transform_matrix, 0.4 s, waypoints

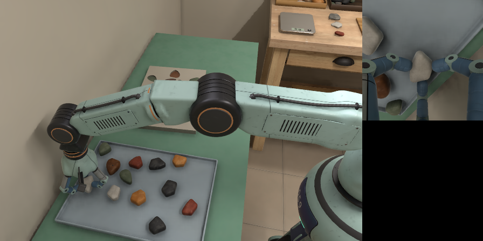R 722 -5 25, 7 -2 -100, 99 -10 7, 33, tips 0 -25 132, 20 12 132, -21 12 133. Base. Camera 382 474 765, 9 -72 -69, -99 -11 -1
matrix: 0.105 0.992 0.069 0.722 0.994 -0.104 -0.020 -0.005 -0.013 0.071 -0.997 0.025; gripper: 0.033; thumb: 0.000 -0.025 0.132; index: 0.020 0.012 0.132; middle: -0.021 0.012 0.133
base: 0.000 0.000 0.000

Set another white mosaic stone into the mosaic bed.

matrix: 0.105 0.992 0.068 0.719 0.994 -0.104 -0.020 -0.009 -0.013 0.070 -0.997 0.052; gripper: 0.018; thumb: 0.000 -0.021 0.130; index: 0.014 0.008 0.128; middle: -0.014 0.008 0.128
